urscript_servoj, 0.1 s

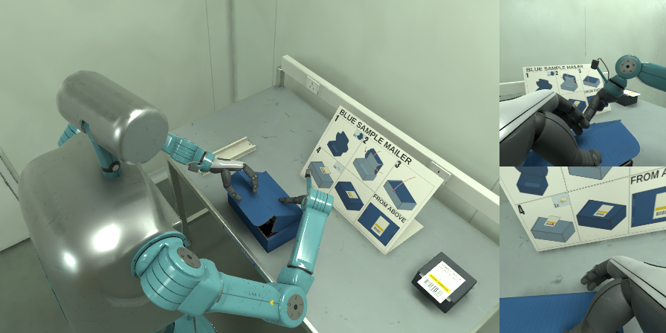R joints 47 22 -37 87 53 -78 82, 546 -72 97, -20 78 -60, 73 -28 -62, 87, tips 17 -5 124, 21 98 125, 4 97 125. L joints 50 44 -69 134 17 -48 93, 406 -2 185, 4 -71 -70, -96 17 -22, 35, tips 15 -22 124, 21 -72 126, 4 -72 125. Torso joints 313. Base. Camera -35 -616 1093, 41 55 -72, 80 -59 0
servoj([0.8130, 0.3922, -0.6444, 1.5259, 0.9261, -1.3622, 1.4236]) # right
rq_move(24) # right
set_thumb([0.017, -0.005, 0.124]) # right
set_index([0.021, 0.098, 0.125]) # right
set_middle([0.004, 0.097, 0.125]) # right
servoj([0.8760, 0.7740, -1.2021, 2.3421, 0.2935, -0.8456, 1.6201]) # left
rq_move(161) # left
set_thumb([0.015, -0.022, 0.124]) # left
set_index([0.021, -0.072, 0.126]) # left
set_middle([0.004, -0.072, 0.125]) # left
set_torso([0.313])
set_base([0.000, 0.000, 0.0000])

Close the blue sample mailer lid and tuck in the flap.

servoj([0.8098, 0.3941, -0.6453, 1.5304, 0.9223, -1.3588, 1.4218]) # right
rq_move(28) # right
set_thumb([0.012, -0.003, 0.124]) # right
set_index([0.022, 0.097, 0.125]) # right
set_middle([0.004, 0.098, 0.125]) # right
servoj([0.8265, 0.6474, -1.2122, 2.3843, 0.2451, -1.0612, 1.7045]) # left
rq_move(160) # left
set_index([0.021, -0.071, 0.125]) # left
set_middle([0.004, -0.073, 0.125]) # left
